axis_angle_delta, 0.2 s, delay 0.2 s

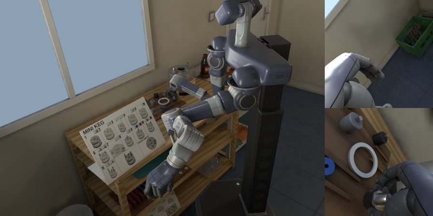R 327 -503 56, -31 -22 -93, 57 -82 0, 29, tips 15 24 124, 24 68 125, 6 68 125, -10 40 57, -21 40 52. L 445 502 257, 0 0 -100, -95 -33 0, 45, tips 15 -17 124, 24 -76 126, 7 -77 125, -10 -40 66, -21 -39 60. Base. Camera 406 1125 979, 1 -85 -52, -100 4 -8

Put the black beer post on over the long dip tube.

right position: -0.4 -1.1 9.4; rotation: 0.22 0.09 0.97 1.5; gripper: 1.4; thumb: 0.2 1.5 -0.4; index: -0.1 -0.8 -0.2; middle: 0.0 -0.9 -0.3; ring: 0.0 0.0 -0.1; little: 0.0 0.1 -0.1
left position: 0.0 0.0 0.0; gripper: 4.4; thumb: 0.0 0.0 0.0; index: 0.0 0.0 0.0; ring: 0.0 0.0 -0.1; little: 0.0 0.0 0.0
base: 0.0 0.0 0.0
